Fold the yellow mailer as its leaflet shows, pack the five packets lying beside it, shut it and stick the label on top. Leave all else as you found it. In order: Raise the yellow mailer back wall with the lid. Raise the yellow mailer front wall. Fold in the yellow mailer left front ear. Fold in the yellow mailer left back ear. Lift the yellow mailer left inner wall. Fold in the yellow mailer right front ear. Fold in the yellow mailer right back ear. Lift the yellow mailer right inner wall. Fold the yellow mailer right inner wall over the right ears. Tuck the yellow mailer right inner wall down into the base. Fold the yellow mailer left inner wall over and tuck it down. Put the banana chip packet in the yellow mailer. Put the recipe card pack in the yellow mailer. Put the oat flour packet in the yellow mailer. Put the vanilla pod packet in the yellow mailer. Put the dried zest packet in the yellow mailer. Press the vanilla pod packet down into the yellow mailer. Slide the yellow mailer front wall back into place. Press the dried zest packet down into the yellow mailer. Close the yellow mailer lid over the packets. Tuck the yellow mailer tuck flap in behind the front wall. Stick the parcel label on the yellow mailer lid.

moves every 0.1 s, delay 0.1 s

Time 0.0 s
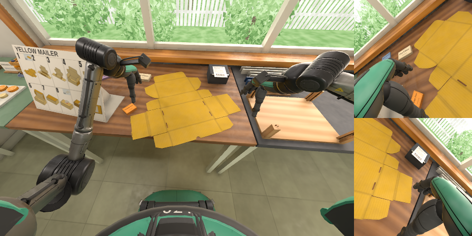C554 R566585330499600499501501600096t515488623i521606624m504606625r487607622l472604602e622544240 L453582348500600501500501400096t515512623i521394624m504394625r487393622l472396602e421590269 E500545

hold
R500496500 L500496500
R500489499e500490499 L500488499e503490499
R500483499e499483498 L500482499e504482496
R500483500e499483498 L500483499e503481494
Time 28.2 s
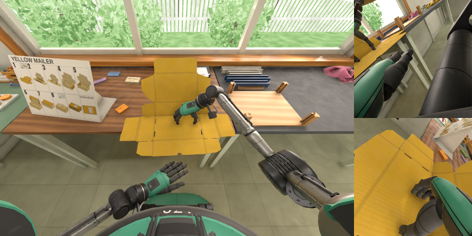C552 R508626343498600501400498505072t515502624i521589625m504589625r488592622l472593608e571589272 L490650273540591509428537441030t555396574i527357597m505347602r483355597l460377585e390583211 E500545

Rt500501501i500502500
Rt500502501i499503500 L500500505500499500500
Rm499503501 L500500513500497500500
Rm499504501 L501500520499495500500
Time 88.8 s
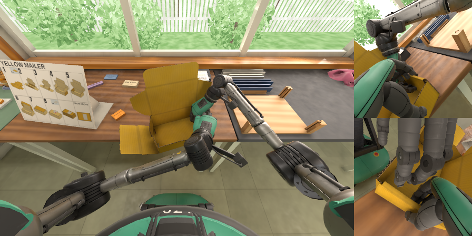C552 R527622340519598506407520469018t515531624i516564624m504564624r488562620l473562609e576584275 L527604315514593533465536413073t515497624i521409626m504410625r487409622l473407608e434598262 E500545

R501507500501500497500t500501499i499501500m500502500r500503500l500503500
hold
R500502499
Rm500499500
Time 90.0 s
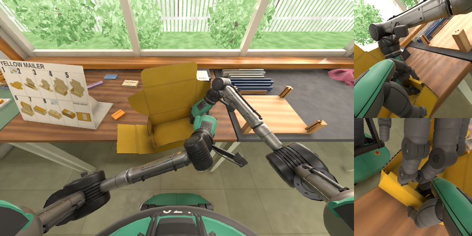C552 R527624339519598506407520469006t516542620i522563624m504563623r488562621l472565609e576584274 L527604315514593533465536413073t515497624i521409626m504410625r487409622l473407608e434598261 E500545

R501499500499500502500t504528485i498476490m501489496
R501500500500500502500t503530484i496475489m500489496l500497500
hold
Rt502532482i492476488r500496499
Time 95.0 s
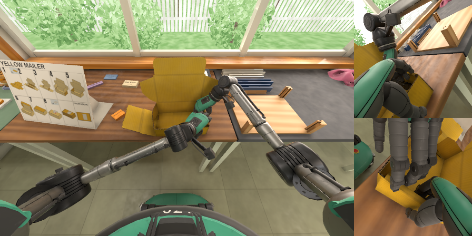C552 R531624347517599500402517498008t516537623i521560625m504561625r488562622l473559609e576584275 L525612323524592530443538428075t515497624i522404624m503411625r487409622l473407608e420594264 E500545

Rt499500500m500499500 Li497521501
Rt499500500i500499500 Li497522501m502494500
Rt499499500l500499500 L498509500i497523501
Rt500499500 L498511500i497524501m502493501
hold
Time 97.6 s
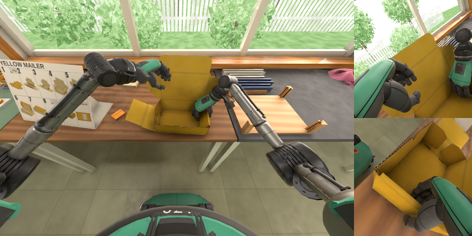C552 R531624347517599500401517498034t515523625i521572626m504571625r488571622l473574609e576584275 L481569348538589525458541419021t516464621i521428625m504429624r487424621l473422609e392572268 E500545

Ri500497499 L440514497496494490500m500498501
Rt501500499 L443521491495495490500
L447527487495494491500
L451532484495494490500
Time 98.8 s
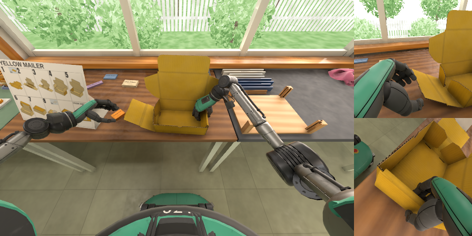C552 R531624347517599500402517498018t516533622i521567625m504567624r488566622l473568609e576584275 L426601333569569521499530405042t515481624i521425625m504425625r487424621l473422609e376566219 E500545

Rt499497501m500499501l500497500 L494517494493493487500
Rt499497501i500498500r500498500l500498500
Rt500498501r500498500l500498500
L501500500500500500500
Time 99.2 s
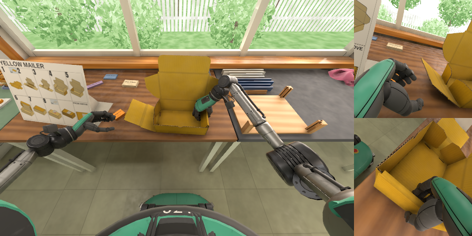C552 R531624347517599500402517498021t515529623i521566625m504566625r488562622l473564609e576584275 L422609330580555523516518403042t515481624i521425625m504425625r487424621l473422609e381574213 E500545

Rl500499500
Rr500499500l500499500
hold
Ri500499500
R501500499
hold
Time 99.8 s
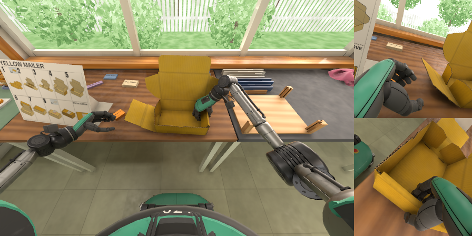C552 R531624347517599500402517498023t515528624i521566625m504565625r488561622l473562609e576584275 L423609330580555523516518403042t515481624i521425625m504425625r487424621l473422609e382574213 E500545

hold
R502499499500503501500 L522483499504506509500t500501500i500499500m500499500r500499500l500499500e486481506
R503498498500506502500t501510497i500494498m500497499 L543468499508511517500t500507500i500494500m500494500r500494500l500494500e474462516
R503498498500506502500t503525491i499486496m500493498r500496499 L547472498508511517500t500512500i500488500m500488500r500488500l500488500e474458523
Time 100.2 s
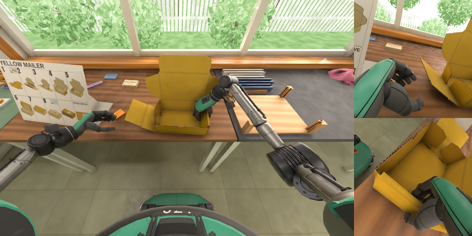C552 R531624347517599500401517498023t515528624i521566625m504565625r487561622l473562609e576584274 L424609330580556523515519403042t515481624i521425625m504425625r487424621l473422609e379571214 E500545

R501498498500505501500t505539482i499479493m500489496r501494498 L541484497507509513500t500514500i500486500m500486500r500486500l500487499e480463526
R501499498500504501500t505535482i499480492m500490496r501492497 L538489498506508511500e485468529
R501498500500503501500i499478490m501490496l500498500 L538491497506509511500l500497499e495491522
Rt504529484i499477490m501489496l500497500 L540494496506508510500e508524510
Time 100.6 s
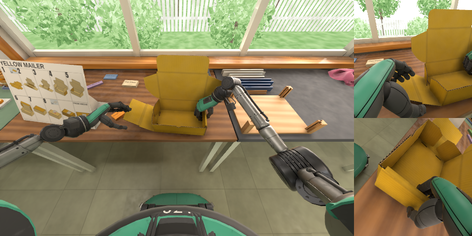C552 R532624346514599499401514507004t516541621i521560624m504560624r488559621l473562609e578585272 L445599329567572518491532406070t515495624i521410625m504410626r487410622l472408608e370554226 E500545

Ri498476490l500496500 L541496496505507510500e517542507
Rt503531483 L545497496506508511500e522546512
L555499495507510513500e530550520
R500500500 L564501494508511515500
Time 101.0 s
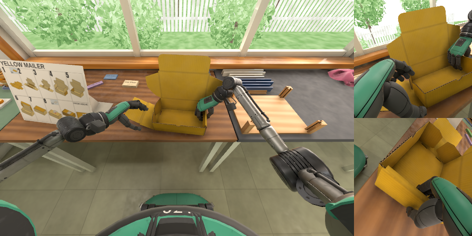C552 R532623346514599498401514508003t516540621i522559625m505558624r488557621l473559609e578585272 L463597327557581517474537411073t515497624i521409625m504409625r487409621l472407608e376569231 E500545

L568501494508511515500
L568502492508511515500
L567502492508511514500
L566503492508510514500
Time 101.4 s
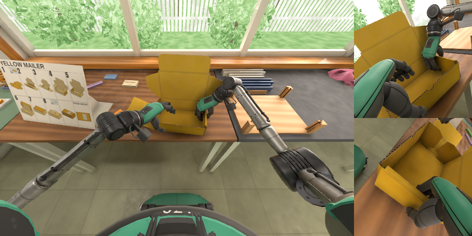C552 R532623346514599498401514508003t517540622i522559625m505558624r488557621l473558609e578585272 L490599323541589520452539421073t515497624i521409625m504409625r487409621l472407608e395588244 E500545

L564503493507509513500
L556506496506508511500
L541514502
Rt503531483i498477489m500490495 L523518506501501501500
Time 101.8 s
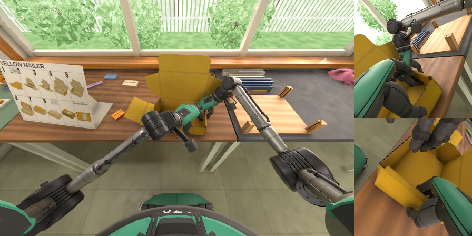C552 R532623346514599498401514508003t517540622i522559625m505558624r488557621l473558609e578585272 L516600321526593525435536433073t515497624i521409625m504409625r487409621l472407608e418596258 E500545

L509512504
hold
hold
L499501500500500500500
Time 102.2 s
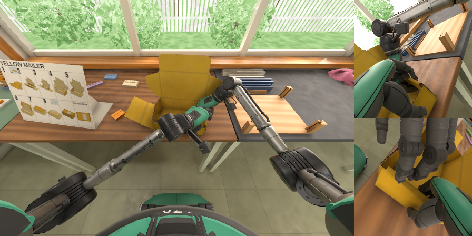C552 R532623346514599498401514508003t515540622i519559624m504558624r488557621l473558609e578585272 L523605323525593525434536434073t515497624i521409625m504409625r487409621l472407608e423597259 E500545

L498504500500502500500
L494510500500505500500
L491514500500506500500
L494514500500504500500
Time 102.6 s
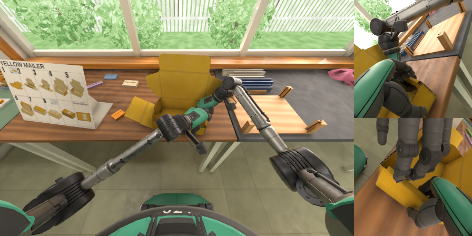C552 R532623346514599498401514508003t515540622i518559624m504558624r488557621l473558609e578585272 L522607323526593525432536436073t515497624i521409625m504409625r487409621l472407608e421597259 E500545

L497514500
L500513499
Rm501489495r500497499 L499514499m501500500
Li500504501
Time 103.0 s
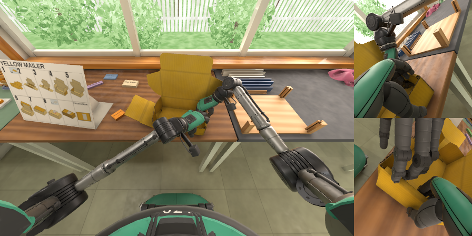C552 R532624346514599498401514508003t515540622i518559624m504558624r488556620l473558609e578585272 L521611323528593525430537439074t515497624i521406625m503409625r487409621l472407608e418596258 E500545

Li499508501
Li497511501
Li497512501m502498500
Rt502520491i502485494m500494497r500499500 Li496514502
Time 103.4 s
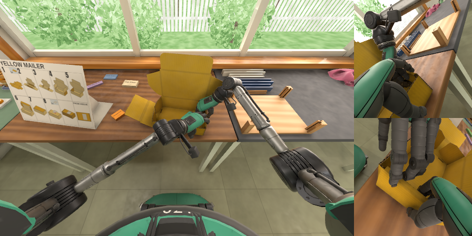C552 R532624346514599498401514508003t515539622i518558624m505557624r488556620l473558609e578585272 L521613323528593525430538439075t515497624i524402624m503411625r487409621l472407608e417597257 E500545

Rt500503499i500497499m500499499r500499500 Li496515502m503497501
Rt500499500i499501500m500501500r500501500l500501500 Li495516502m503496501
Li495517501
Li495518501m504495501
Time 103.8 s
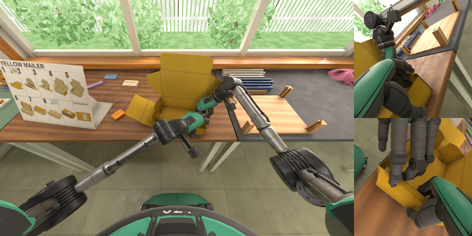C552 R532624346514599498401514508006t515537622i518560625m505558624r488556621l473558609e578585272 L521613323528593525430538439075t515497624i523403625m503412625r487409621l472407608e418597257 E500545

Li495520501
Rt500499501i501500500m499502501r500504501l499504500 Li495521500m504494500
Rt500502500i503498499m499501500r500500501l499499500 Li494522500m505494500
Rt501510497i503494498m500499499r500499501 Li494522500m505493500
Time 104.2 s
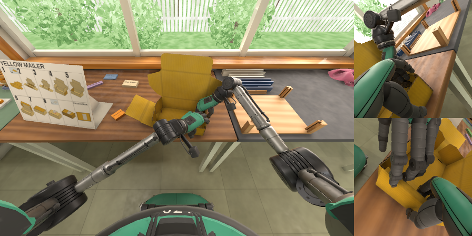C552 R532623346514599498401514508009t515536623i518561625m504559624r488558621l473560609e578585272 L521613323528593525430538439074t515497624i523404625m503412625r487409621l472407608e418597257 E500545

R500500500t501514495i501492497m500497499 Li494522500m505491500
Ri500493498 Li494523500m506491500
Rt501511496 Lm506490500
Rt501509497r500499500 Li494524499m506489500
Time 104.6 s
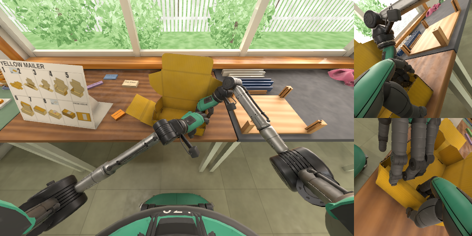C552 R532623346514599498401514508005t516539622i521560624m504559624r488557622l472558609e578585272 L521613323528593525430538439073t515497624i523405625m503413625r487409621l472407608e418597257 E500545

Rt501510497 Li494525499m507488500
Rt503523490i499487495m501495498 L499506499
Rt505535480i499479491m501491496 L499507499i493526499m508487500
Rt505536479 L499508499i493527499m508486500
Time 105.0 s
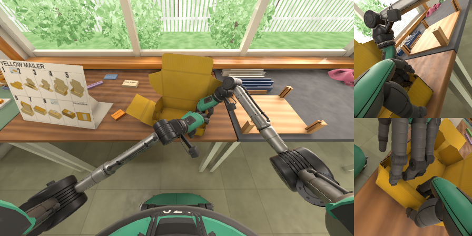C552 R532623346514599498401514508005t516539623i520559624m504558624r488556622l472558609e578585272 L521613323528593525430538439073t515497624i523406625m503413625r487409621l472407608e418597257 E500545

Rt505536478i500478491m500490496r500499500l500499500 L499509499m508485501
Rr501494497 L499510499i493528498m509484500
Ri499478490 L499511499i493529498
Rt504537478i493477489 Lm510483500
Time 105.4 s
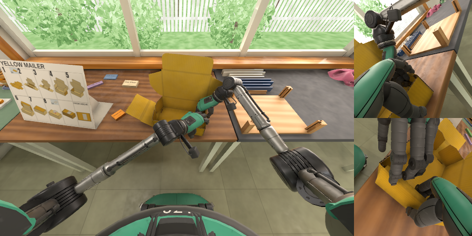C552 R532623347514599499401514509003t518539623i527558625m504557624r488555621l472557609e578585272 L521613323529592526431539439072t515497624i523406625m503413625r487409621l472407608e418597257 E500545

Rt503538477i491477488r500498499 L499511500i493530498m510482500
Li493531498
Li493532498m511481500
Rt504533482i497480491m501493497 Lm511480500
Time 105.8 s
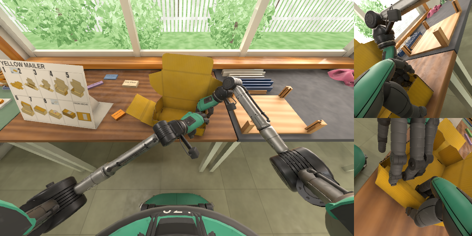C552 R532623347514599499401514509003t517539623i523558625m504556624r488554620l472557609e578585272 L521613323529592526431539439073t515497624i523406625m503413625r487409621l472407608e418597257 E500545

Rt501515494i498492497m500497499r500499500 Li493533497m512479500
Rt500499500i500501500m500501500r500501500
Rl500501500 Li493534497m513478499
Li493535497
Lm513477499
Rt499502500i498499500m500502501r500501501 Lm514477498
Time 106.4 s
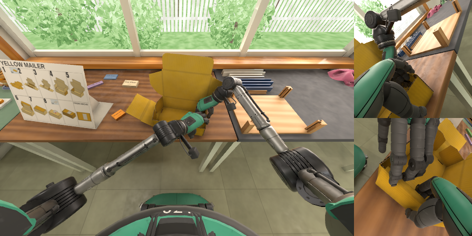C552 R532623346514599498401514508008t516536623i522560625m504558624r488555621l472558609e578585272 L521613323529592526431539439073t515497624i523406625m503413625r487409621l472407608e418597256 E500545

Rt500509497i498495498m500499500r500500501l500499500 Li492535496m514476498
Rt501518494i498491497m500497499 Li492536496m515476498
Rt502520492i499490496m500496498 Lm515475498
Rt502518493i499491497
R500500500500501500500t501510496i500494498m500498499 L499510500497501503500m516474498
R499498499500505501500t500501500i500499500m500499500 L500507500498501502500m516473497
R499496497500508501500t500499500i500501500m500501500r500501500l500501500 L500504500m517473497
